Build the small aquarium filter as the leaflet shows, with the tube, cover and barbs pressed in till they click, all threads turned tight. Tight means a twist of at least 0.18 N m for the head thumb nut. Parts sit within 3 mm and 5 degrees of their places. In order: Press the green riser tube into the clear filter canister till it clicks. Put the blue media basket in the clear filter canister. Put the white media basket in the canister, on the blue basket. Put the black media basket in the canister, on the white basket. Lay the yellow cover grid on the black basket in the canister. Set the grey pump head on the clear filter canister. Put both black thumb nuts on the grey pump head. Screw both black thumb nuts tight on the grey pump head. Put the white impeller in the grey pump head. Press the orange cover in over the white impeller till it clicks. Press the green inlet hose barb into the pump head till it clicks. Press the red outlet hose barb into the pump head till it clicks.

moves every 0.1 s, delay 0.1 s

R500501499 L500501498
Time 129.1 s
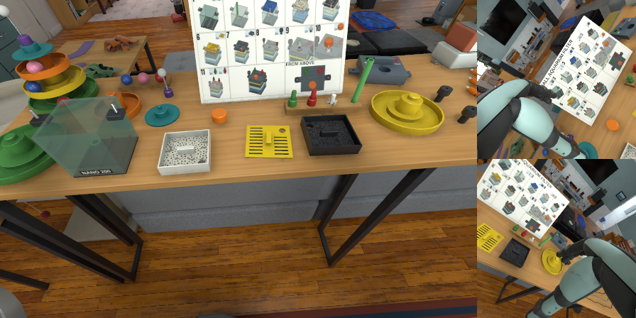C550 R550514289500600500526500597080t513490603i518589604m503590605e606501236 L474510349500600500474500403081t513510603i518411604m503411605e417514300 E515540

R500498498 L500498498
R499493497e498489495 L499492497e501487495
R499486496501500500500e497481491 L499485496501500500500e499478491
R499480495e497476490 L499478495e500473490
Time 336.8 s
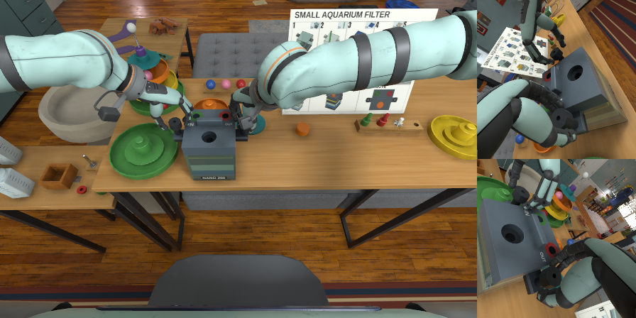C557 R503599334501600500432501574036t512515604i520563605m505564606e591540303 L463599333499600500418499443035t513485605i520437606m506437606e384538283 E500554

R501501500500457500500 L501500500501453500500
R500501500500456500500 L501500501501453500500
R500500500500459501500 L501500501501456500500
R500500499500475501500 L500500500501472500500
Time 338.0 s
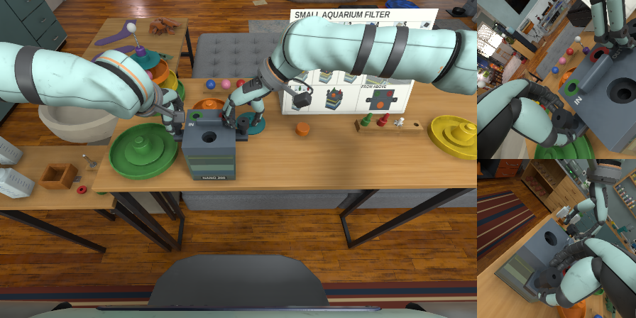C557 R503599334499600500400499502035t512516604i520563605m505564606e591549304 L463599334500600500490500401035t513485605i520437606m506437606e391535290 E500554

hold
hold
hold
R501501498500501500500t500504500i500496500m500494499 L501500498t500493500i500507500m499506500
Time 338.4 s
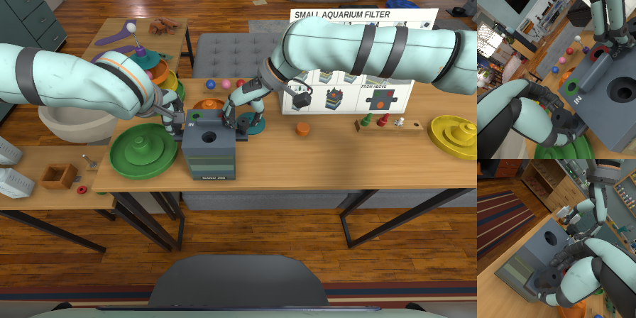C557 R502599334499600500400499502035t512516604i520563605m505564606e591549304 L463599334500600500490500401035t513485605i520437606m506437606e391536290 E500554

L501499497500501500500
R500501498500501500500t500504500i500496500m500494499 Lt500493499i500507499m500506499
R500501498501502500500t500504500i500496500m500495500 L500501498500501500500t500494499i500502499m500501499
R500501498501502500500i500496500m500501500 L500501498500502500500t500499499i500503499m500501499
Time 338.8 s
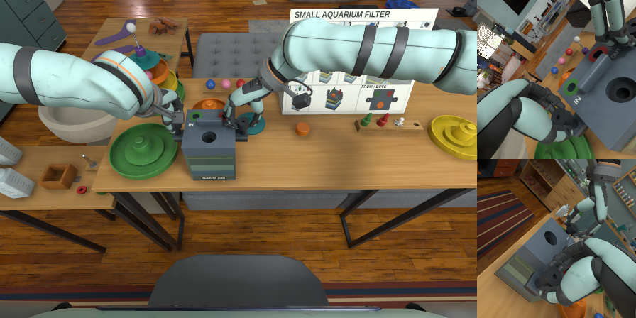C557 R502599333499600500400499505025t513520604i520558605m505558605e592549303 L463599333500600500488500401024t513478605i520442606m505441605e391535290 E500554

R501501498500504500500t500499500i500496500m500501500 L501500498500504500500t500493499i499506499m500504499
R501501499500512500500t500502500i500499500m500498500 L501500499501512500500t501487497i499510498m500508498
R500501499500520500500t501509498i499497499m500494499 L500500499501520500500t501483495i498511497m500510497e489499489
R500500499500523500500t501510498i499496499m500494498 L500500498500524500500
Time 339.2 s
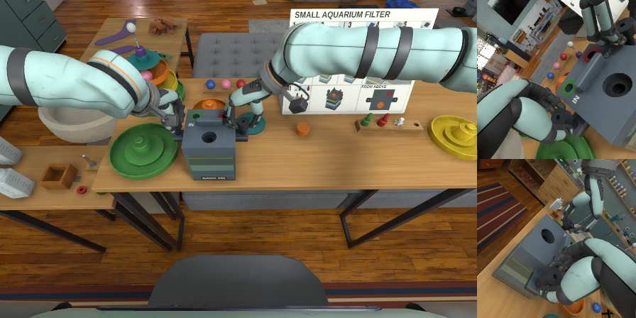C557 R502599333500600500402500522023t512521604i520556605m505557605e593545303 L463599333499600500471500404021t514477605i520444606m505443605e388536287 E500554

R501500498500524500500t501511498i499495499m500494498 L501500498500525500500t501483494i498511497
R501500498500525500500 L501500499500524500500
R501500499500525500500 L501500498500524500500t500483495
R501500499500524500500 L501500498500525500500
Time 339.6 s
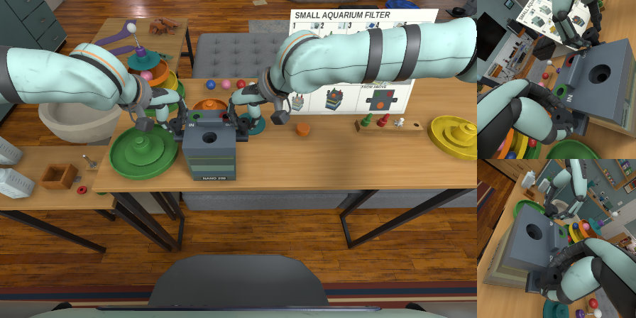C557 R503599333500600500417500556022t512522604i520556605m506557605e592539302 L463599333500600500438500421021t515477604i520444606m505443605e385537283 E500554

R501500498500524500500t502510497 L501500498500525500500
R501500498500525501500 L501500499500524500500t497483494i499510497
R501500499500525501500 L501500499500524500500
R501500499500524500500 L501500498500525500500
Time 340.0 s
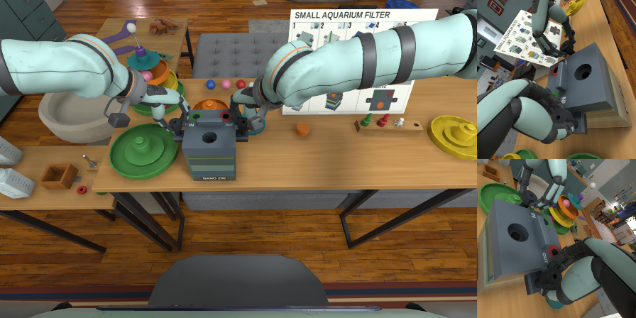C557 R503599334500600500443499582022t513522604i520556605m506557605e588536304 L463599333500600500414500449020t516477604i520444605m505443605e384538283 E500554

R501500498500524500500 L501500498500525500500
R501500498500525500500e478485504 L501500499500525500500
R501500499500523500500 L501500499501524500500t495484494
R501500499500514500500 L501500498501515500500
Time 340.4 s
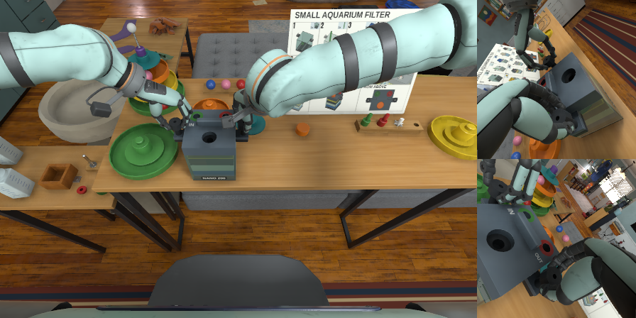C557 R503599333500600500476500597022t513522604i520556605m506557605e579531306 L463599333500600500401500483019t517476604i520446605m505443605e385543286 E500554

Lt493484495i499508498
hold
L502500498500501501500
Rt500512497i499495498m499493497
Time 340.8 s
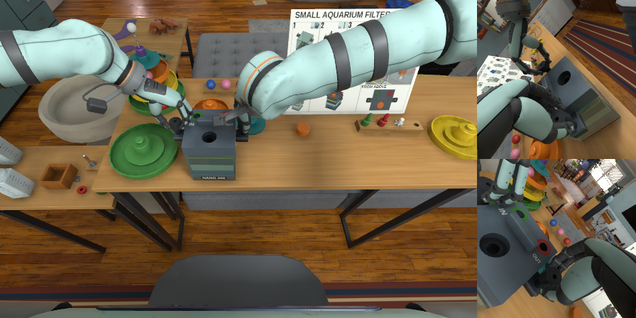C557 R503599333500600500480500598022t513522604i520556605m506557605e578531306 L463599333500600500401500488018t516476604i520447605m505443605e385543286 E500554

Rt500514496i499494498m499492497
Rt500511498i499496499m500494498 Lt492484494i499506498m501509497
Rt500512497i499495499m500494498
Rt500506499i500498500m500497499 Lt496492498i499503500m500505499
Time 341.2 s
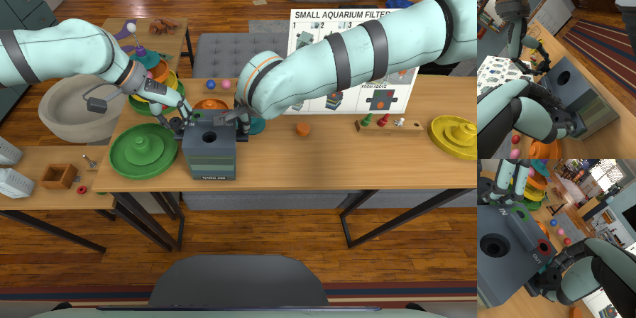C557 R503599333500600500480500598022t513521604i520556605m505556605e578531306 L463599333500600500401500488019t515476604i521447605m505443605e385543286 E500554

Rt500500499i500500499m499500500 Lt501500500i500500501m500501500
Rt500499500i500501500m500501500 Lt501501500i500499500m500499500
Rt500499500i500502500m500502500 Lt500501500i500498500m500499500
Rt500499500i500502500m500502500 Lt500502499i500498499m500498499
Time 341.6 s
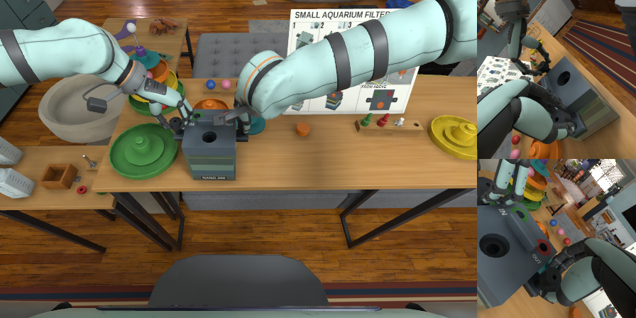C557 R503599334500600500480500598026t513519604i520557605m505558605e578531306 L463599333500600500401500488022t517478604i521445606m504441606e385543286 E500554

Rt500498500i500503500m500503500 Lt500503500i500497500m500498500
Rt500497500i500503500m500503500 Lt498506500i500494500m500495500
Rt500498500i500503500 Lt497505500m501496500
Rm500502500 Lt497503500m501499500
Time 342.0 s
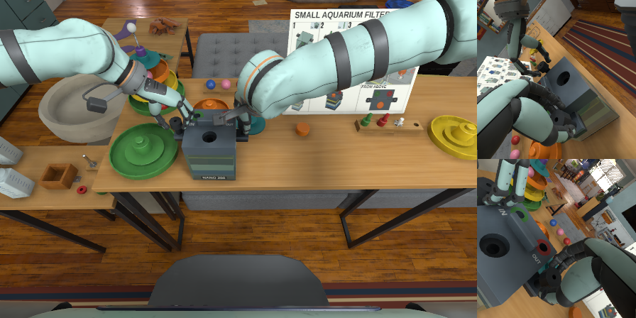C557 R503599334500600500480500598031t512517604i520561605m505561605e578531306 L463599333500600500401500488032t515482604i521440605m505436606e385543286 E500554

Li499498500
Ri500501500
Lt499500500
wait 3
R501501499500499500500t500499500i500501500m500501500 L500501499500499500500t500501500i500499500
R501501499500495500500 L500501499500497500500
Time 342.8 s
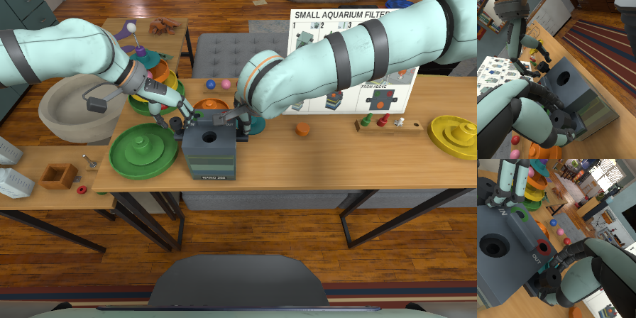C557 R503599334500600500480500598033t512517604i520562605m505563605e578531306 L463599333500600500401500488034t513484604i520438605m505437606e385543286 E500554

R501501498500480500500 L501500499500487500500
R501501498500465500500 L501500499500477501500
R502500499500458500500 L502500499500474501500
R502500499500456500500 L502500498501473500500
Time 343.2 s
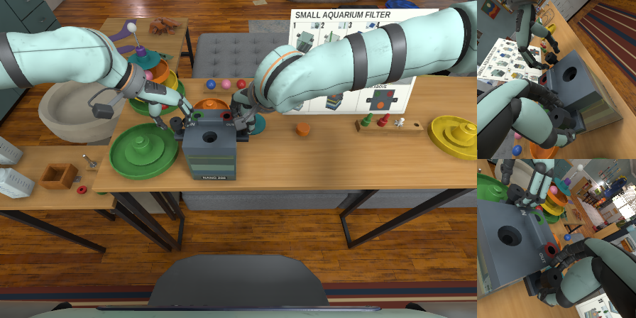C557 R503599333501600500439501579034t512516604i520563605m505563605e588536304 L463599333499600500408499460035t513484604i520437605m505437606e384539284 E500554

R501501499500456501500 L501501498501473500500
R500501499500457501500 L500501499500473500500
R499500500500457501500 L500501500500473500500e504490502
R499500500500460501500 L500501499500475499500
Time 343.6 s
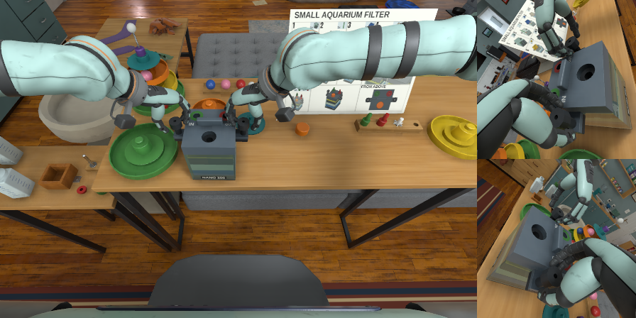C557 R503599334500600500403500525034t512516604i520563605m505563605e592542303 L463599333499600500432499427035t513484604i520437605m505437606e385535284 E500554

R500501499500474501500 L501500499500484499500
L501500499500494500500
hold
hold
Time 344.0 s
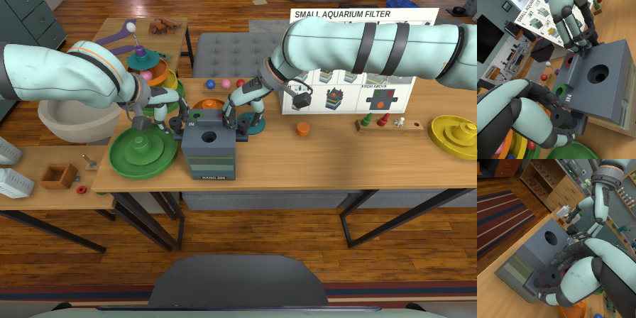C557 R502599333499600500400499503034t512516604i520563605m505563605e591547303 L463599333500600500443500418035t513484604i520437605m505437606e385534284 E500554

hold
hold
hold
R501501498t500505500i500496500m500495500 L501501500t500495500i500505500m500506500
R502500497 L502501501
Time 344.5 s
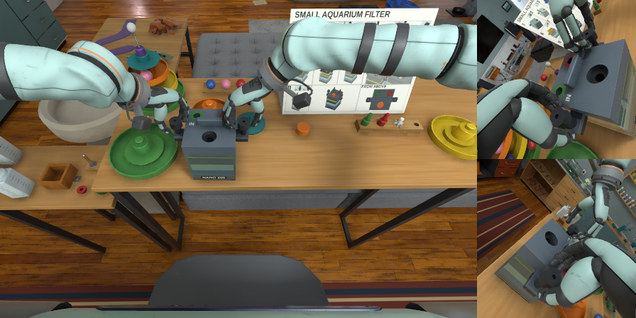C557 R502599334500600500400500503034t512516604i520563605m505563605e591547304 L463599333500600500443500418034t513484604i520437605m505437606e385534284 E500554

R502500498500501500500i500496500m500495500 L501501501501501500500i500506500m500506500
R501501499500502500500t500504500i500496500m500495500 Lt500497501i500506500m500500499
R500501499501502500500i500496500m500499499 L500500498500501500500t500499500i500506499
R501501498501504500500t500499500i500496500m500500499 L500501498500502500500t500498499i500502499m500503499
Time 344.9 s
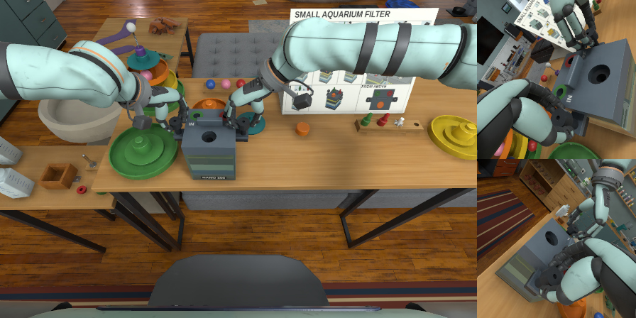C557 R503599333500600500400500505024t513521604i520558605m505558606e592546303 L463599334500600500442500418025t513480605i520443606m505441605e385534284 E500554

R501501499500513500500t500503499i500499500m500497499 L500501499500507500500t500492498i499505499m500507499
R501501499500523500500t501510498i499497499m500493498 L501500499500513500500t501485496i499508498m500509498
R501500498500527500500t502516496i499493498m500490497 L501500498500515500500t501484495i499510497m500509497
R501500498500527500500t502516496i499492498m500490497 L501501498500515500500t500483495i499510497m500509497
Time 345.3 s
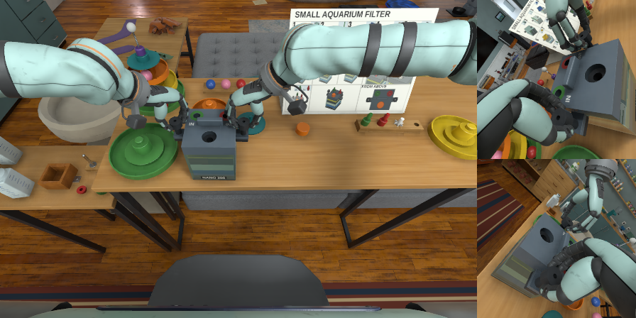C557 R503599333500600500404500529022t513523604i520557605m505558605e593539302 L463599334500600500432500427022t515478604i520444606m505444605e385535283 E500554

R501500499500527500500i499491498m500489497 L501501499500516500500t498484495
R501500498500527500500 L501500498500516500500
R501500498500527500500t501516495 L501500497500516500500t496483495
R501500499500527501500 L501500498500516500500
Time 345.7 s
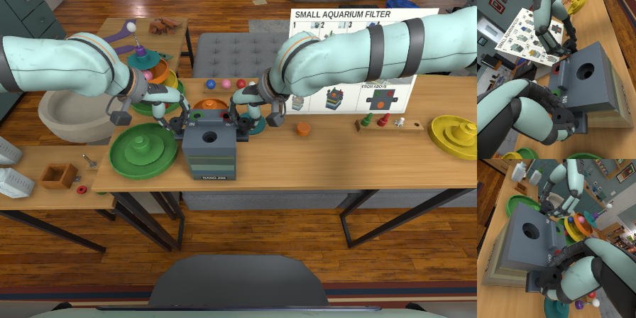C557 R503599333500600500424500565021t513523604i521556605m506557606e590534302 L463599334500600500417500445021t517478604i520444605m505445605e385536283 E500554

R501500499500528501500 L502500498500516500500
R501500498500528500500 L502500497500516500500t494484495i499511497
R501500498500527500500 L502501497501516501500
R501500499500527500500 L501501498501516501500
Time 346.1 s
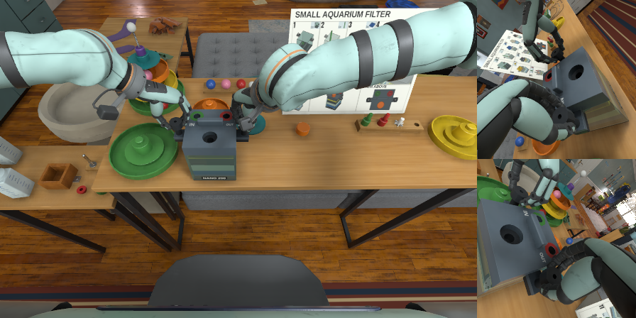C557 R503599333500600500457500590021t512523604i521555605m506557606e583531304 L463599334500600500406500466021t517478604i521444605m505446605e385539285 E500554

R502500499500528500500 L501500498500516500500
R502500498500526500500 L502500498500515500500t492484495
R501500499500516500500t505517495i498494498m499490496 L501501497500510501500
hold
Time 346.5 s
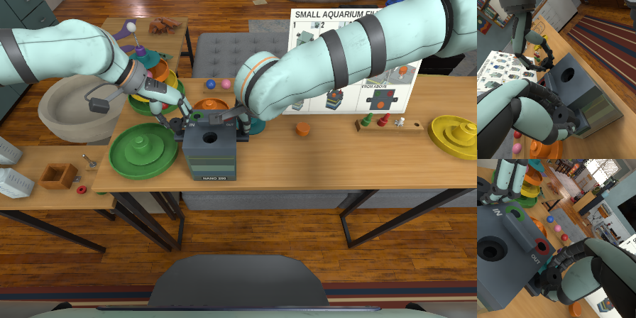C557 R503599333500600500493500600021t510523604i521555605m506557606e574527305 L464599334500600500401500486020t517478604i521444606m505446605e386542286 E500554

L502500497
R502500498 Lt491484495m501506498
L501500498500500500500
hold
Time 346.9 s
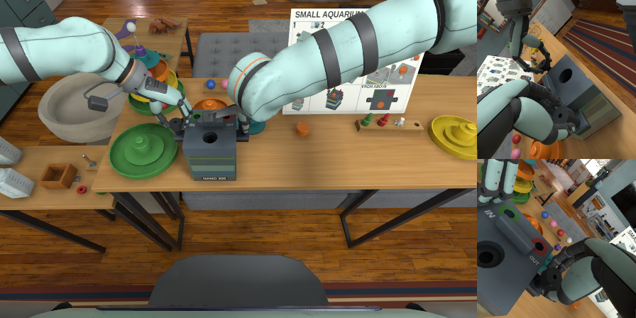C557 R503599333500600500495500600021t511522604i521555605m505557605e573526306 L463599334500600500401500487021t517478604i521443606m505446605e386542286 E500554

Lt490484495
Rt507517495
L501500498500500500500
hold
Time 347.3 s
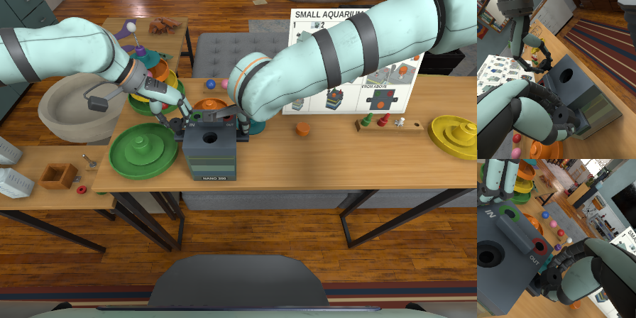C557 R503599333500600500495500600021t511522604i521555605m505557605e573526306 L463599334501600500401501486021t516478604i521443606m505446605e386542286 E500554

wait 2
Lt493485495i498510497
Rt503508498i499497499m500496498 Lt495493498i499505499m500503499
Rt500499500i500501500m500500501 Lt500501500i501500500m500499500
Rm500501500 Li500499500
Rt500499500i500501500m500501500 Lt500501500i500499500m500498500
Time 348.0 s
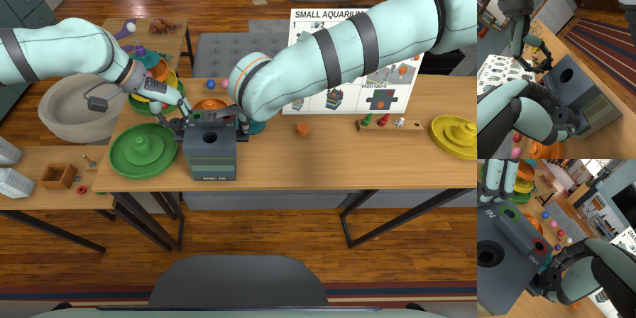C557 R503599333500600500495500600024t511520604i521557605m505558606e573526306 L463599334501600500401501487024t517480604i521442606m505445605e386542286 E500554

Rt500498500i500502500m500502499 Lt499502500i500498500m500498500
Rt500497500i500503500m500503500 Lt499503500i500497500m500496500
Rt501496500i499505500m500504500 Lt498505500i499496500m500493500
Lt498503500m501494500
Lt498501500m501497500
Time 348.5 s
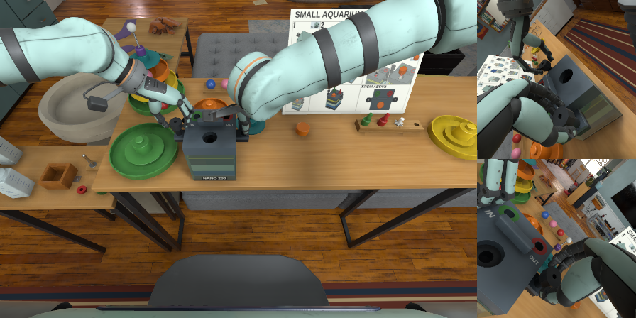C557 R503599333500600500495500600031t512517604i521561605m505562606e573526306 L463599334501600500401501487033t515484604i521438606m505439606e386543286 E500554

Lt498500500
Rt501500500 L501501499
hold
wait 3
L502500499500501501500
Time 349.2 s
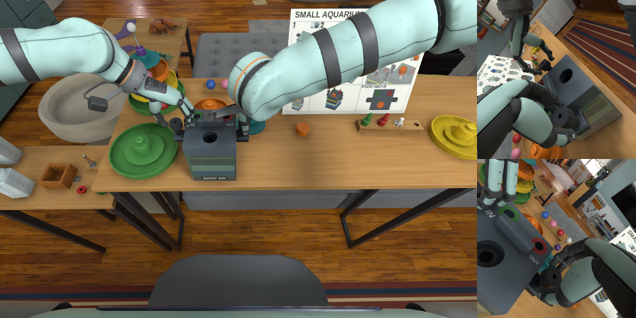C557 R503599333500600500495500600034t513516604i520563605m505563606e573526306 L463599334501600500401501487034t513484604i520437606m506437606e386543287 E500554

hold
hold
Rt500499500 L501500498
R501500498500499500500i500501500
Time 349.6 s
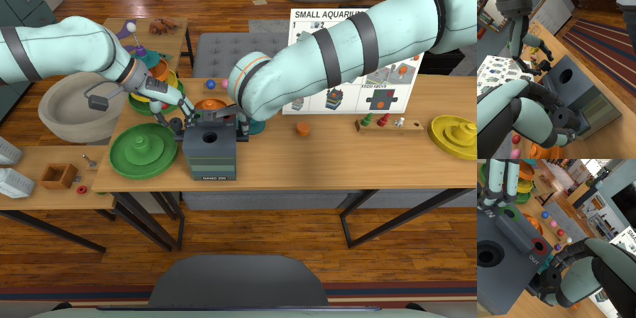C557 R503599333500600500495500600034t513516604i520563605m505563606e573526306 L463599334500600500401500488034t513484604i520437606m506437606e386542287 E500554

R501500498500495500500
R501501499500478500500
R501501499500461500500
R503501499500453501500
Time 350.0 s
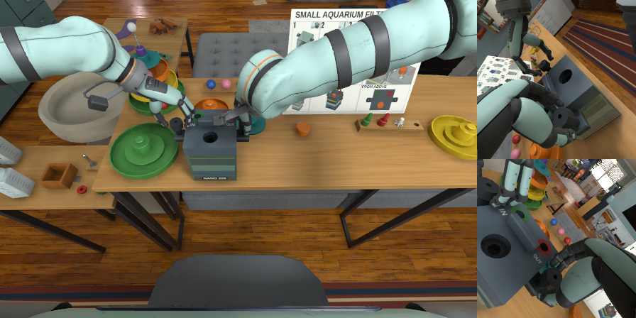C557 R503599333501600500464501593035t513516604i520563605m505563606e582531305 L464599334500600500401500488034t513484604i520437606m506437606e386542287 E500554

R503501499500451501500
R502500499500452501500
R500500500500453501500
R499500500501453501500
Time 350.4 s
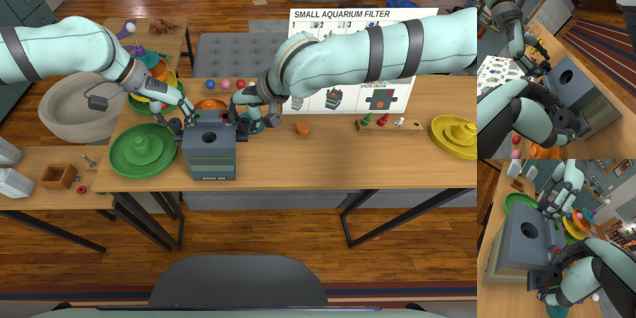C557 R503599333501600499411501545035t513516604i520563605m505563606e591537302 L463598334500600500401500488034t513484604i520437606m506437606e386542287 E500554

R499500500501454501500
R500500499500470501500
R500500499500489501500
R501501498500498500500
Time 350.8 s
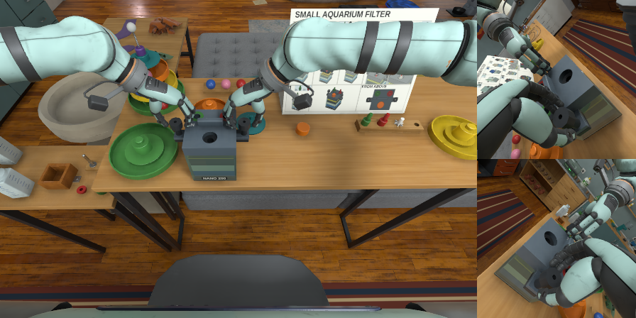C557 R503599333500600500400500502035t513516604i520563605m505563606e591545303 L463599334500600500401500488034t513484604i520437606m506437606e386542286 E500554

hold
Rt500502500i500498500m500497500 Lt500498500i500504500m500503500
Rt500505500i500495500m500494500 L500501497t500495500i500507500m500506500
R501501499500501500500 L500502495i500507500
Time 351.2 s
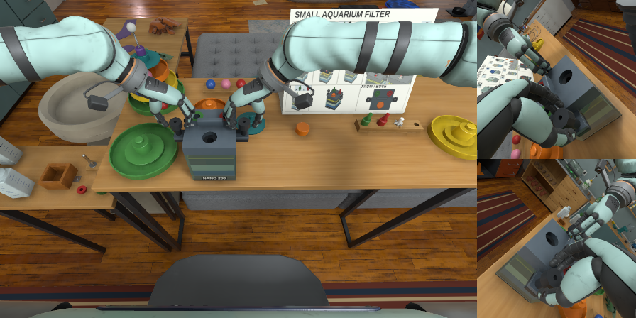C557 R503599333500600500400500502031t513517604i520561605m505560606e591545303 L463599334500600500401500488029t513482604i520441606m506440606e386542287 E500554

R501501498500502500500t500504500i500495500m500494499 Lt500496500i500507499m500506499
Rt500504500i500495500m500499499 L501501497t500496500i500507499m500503500
R501501499500502500500i500495500 Lt500498499i500503499m500502499
R501501499500504500500t500499500i500497500 L500501498t500491498i499505498m500504498
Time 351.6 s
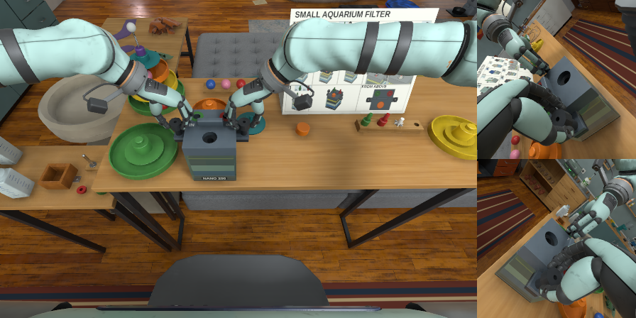C557 R503599333500600500400500505023t513521604i520556606m505559605e592545303 L464599333500600500401500488023t513480605i521446606m506443606e385542286 E500554

R501501498500512500500t500505499m500495499 Lt501485496i498508498m500507497
R501501498501521500500t501512497i499494498m500492498 Lt502483495i498509497m499509497
R501501499501525500500t502517495i498492497m499490497 Lt501486497i499508498m499507498
R501501499500526500500m499489496 Lt501486496i499509497m500508497
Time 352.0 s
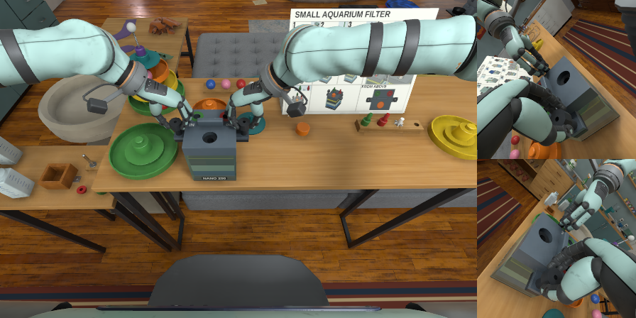C557 R503599333500600500405500531021t511523604i520555605m506559606e592539302 L463599333500600500401500488021t513478604i520446605m505443605e385542286 E500554

R501501499500527500500 Lt502485496m500509497
R501500499500527500500t505515496
R501500500500527500500
R502500500500527500500t507515496
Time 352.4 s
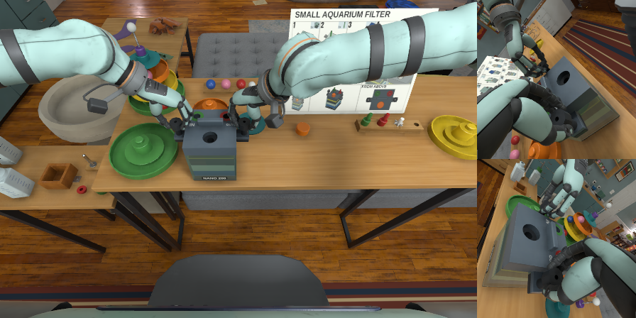C557 R503599332500600500425500566020t509523604i520554605m505559606e590533302 L464599333500600500401500488021t513478604i521446605m505443605e386542286 E500554

R502500500500527500500
R502500500501526500500
R502500500501517500500
R502500499501507500500t510515496i498493498
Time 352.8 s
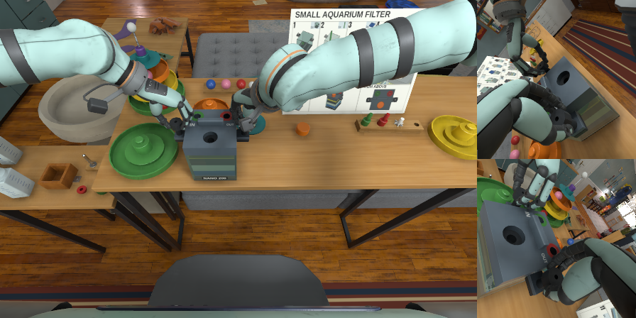C557 R503599333500600500450500587020t508523604i521554605m505559606e585531304 L464599333500600500401500488020t513477604i521445605m505443605e386542286 E500554

hold
hold
R502501499500500500500t502513496m500488496 L502500499
hold
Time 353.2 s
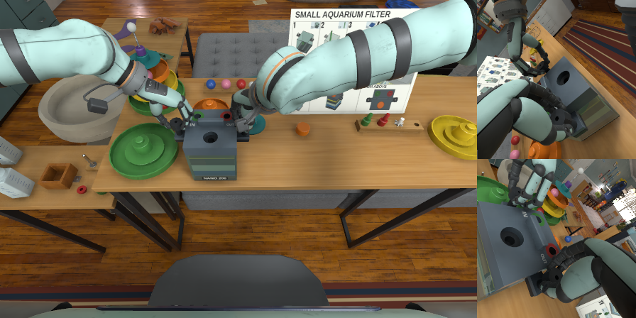C557 R503599332499600500451499587018t515525604i521553605m505559606e585531304 L464599333500600500401500488020t513477604i521446605m505443605e386542286 E500554

hold
hold
R501501499500500500500
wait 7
Rt501513496i498496499m499488495
Rt500508497i499497499m499492497 Lt500491498i499506499m500505498
Rt500501500i500499500m500499500 Lt500498500i500501500m500501500
Rt501499500i500501500m501501500 Lt500501500i500499500m500499500
Rt501499500i500502500m501502500 Lt500501500i500498500m500499500
Rt501498500i500502500m500502500 Lt500502500i500498500m500498500
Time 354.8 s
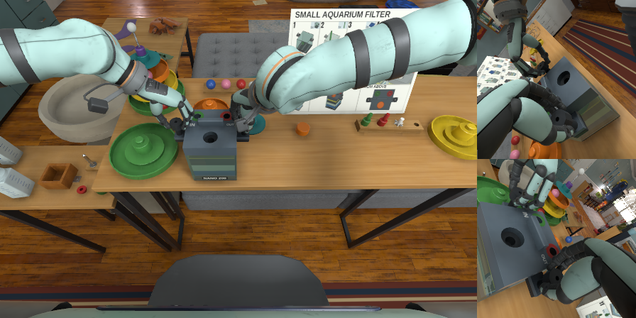C557 R502599332499600500451500587023t514522604i521555605m506561606e584531304 L464599333500600500401500488025t513480605i521444606m505442606e386542286 E500554

Rt500498500i500503500m500502500 Lt500502500i500498500m500497500
Rt500495500i500506500m500504500 Lt500504500i500494500m500496500
Rt499495500i499507500m500502499
Ri499504500m500500499 Lt500502500i499496500
Rm500499500
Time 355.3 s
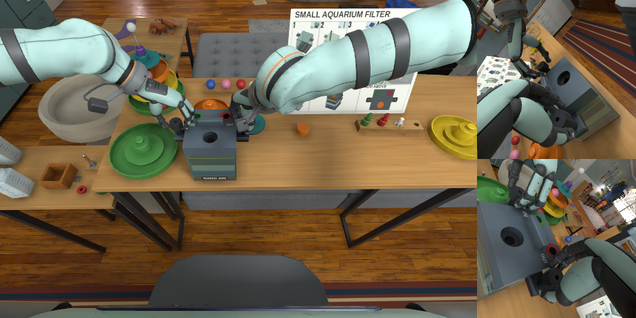C557 R502599333499600500451500587032t514518604i520562605m506564605e584531304 L464599333500600500401500488033t513483605i521438606m505438606e386542286 E500554

hold
hold
R502500499500501500500t499504500i500497500m500496500 L500501499t500494500i500506500m500505500
R504500500500503500500m500495500 Lm500506500
Ri500496501m500495500 Lt500494500i500506500m500506500
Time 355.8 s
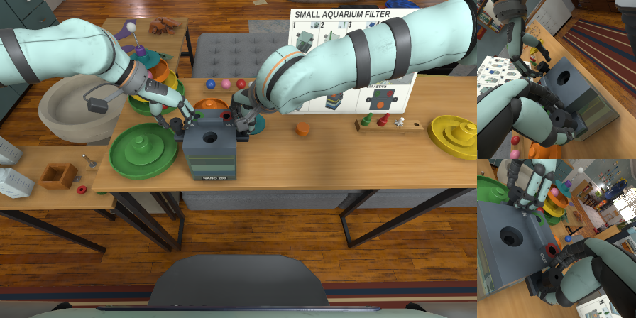C557 R503599333499600500453500588028t513519604i520560605m506560605e584530304 L464599333500600500401500488026t513480605i520442606m505441606e386542286 E500554

R501501499500502500500t500503501i500497501m500499500 Lt500498500i500507500m500506500
R501501499500502500500t500503500i500495500 Lt499500500i500507500m500501500
R501501499500504500500t500504500i500499499 Lt500496499i500503499m500503498
R501501498500513500500t500501499i500497499m500498499 L500501499t501488497i499504498m500506497
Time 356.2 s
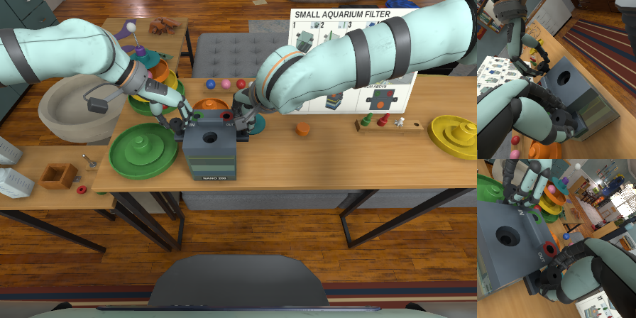C557 R503599333499600500456500590024t513522605i520558606m506560606e583530304 L464599333500600500401500488023t513480605i520446606m505443606e385542286 E500554

R501500498500522500500t500507499i499494499m500495499 Lt501482495i499507497m500508497
R500500499500525500500t501513496i499490498m499491497 Lt501486496i499506498m500506498
R501501499500526500500t502517495i498489497m499490496 Lm500507498
R502501498500527499500 Lt500486496i498508498m500508497
